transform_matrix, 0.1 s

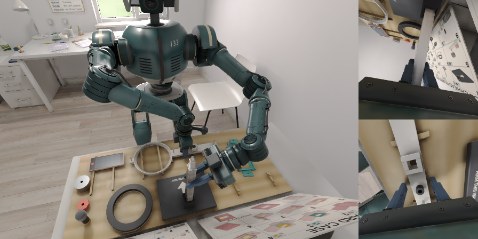R 352 49 32, 1 0 -100, 100 0 1, 56. L 578 6 188, 0 -87 -49, 100 0 1, 21. Base. Camera 815 -89 659, -72 18 -67, 23 97 1
right matrix: 0.003 1.000 0.007 0.352 1.000 -0.003 -0.003 0.049 -0.003 0.007 -1.000 0.032; gripper: 0.056
left matrix: 0.005 1.000 0.004 0.578 0.489 0.001 -0.872 0.006 -0.872 0.006 -0.489 0.188; gripper: 0.021
base: 0.000 0.000 0.000

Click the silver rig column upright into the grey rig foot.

right matrix: 0.003 1.000 0.004 0.353 1.000 -0.003 -0.003 0.049 -0.003 0.004 -1.000 0.032
left matrix: 0.000 1.000 -0.001 0.577 0.499 -0.001 -0.866 0.006 -0.866 -0.001 -0.499 0.167; gripper: 0.000
